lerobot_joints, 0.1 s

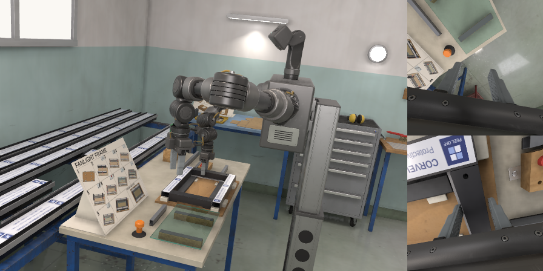R joints 77 40 -117 105 -58 -19 -25, 427 -290 867, 0 0 -100, -4 -100 0, 47. L joints 124 67 -124 125 -81 9 5, 393 442 1126, 0 0 -100, -65 76 0, 50. Torso joints 876. Base. Camera 64 1695 1593, 19 -95 -25, -97 -22 11
{"right_j1.pos": 76.5, "right_j2.pos": 39.7, "right_j3.pos": -116.8, "right_j4.pos": 105.0, "right_j5.pos": -57.8, "right_j6.pos": -18.6, "right_j7.pos": -25.3, "right_grip.pos": 42, "left_j1.pos": 124.4, "left_j2.pos": 67.3, "left_j3.pos": -124.5, "left_j4.pos": 125.1, "left_j5.pos": -80.9, "left_j6.pos": 8.6, "left_j7.pos": 4.9, "left_grip.pos": 45, "t1.pos": 876.3, "forward.pos": 0.0, "left.pos": 0.0, "turn_left.pos": 0.0}

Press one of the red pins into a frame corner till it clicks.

{"right_j1.pos": 79.4, "right_j2.pos": 41.0, "right_j3.pos": -115.8, "right_j4.pos": 108.2, "right_j5.pos": -60.7, "right_j6.pos": -17.4, "right_j7.pos": -22.1, "right_grip.pos": 42, "left_j1.pos": 124.4, "left_j2.pos": 67.3, "left_j3.pos": -124.5, "left_j4.pos": 125.2, "left_j5.pos": -81.0, "left_j6.pos": 8.6, "left_j7.pos": 4.9, "left_grip.pos": 45, "t1.pos": 876.4, "forward.pos": 0.1, "left.pos": 0.0, "turn_left.pos": 0.0}
